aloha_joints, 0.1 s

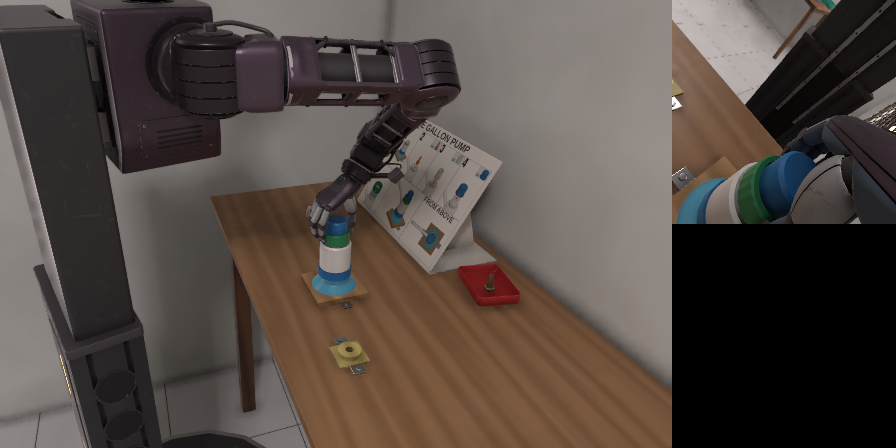R joints 90 18 -129 93 128 -66 -123, 350 -57 132, 0 -1 -100, -100 4 0, 49, tips 11 8 105, 18 70 105, 3 69 105, -10 64 102, -23 65 92. Torso joints 782. Base. Camera -197 -795 637, 53 71 -47, 81 -58 3
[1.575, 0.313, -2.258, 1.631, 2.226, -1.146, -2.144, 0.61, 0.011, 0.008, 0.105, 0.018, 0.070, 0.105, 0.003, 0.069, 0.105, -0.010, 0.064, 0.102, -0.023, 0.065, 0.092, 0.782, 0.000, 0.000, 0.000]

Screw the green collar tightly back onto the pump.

[1.539, 0.505, -2.196, 1.735, 2.218, -0.925, -1.785, 0.42, 0.014, 0.022, 0.104, 0.018, 0.062, 0.104, 0.004, 0.064, 0.104, -0.010, 0.064, 0.102, -0.023, 0.065, 0.092, 0.781, 0.000, 0.000, 0.000]
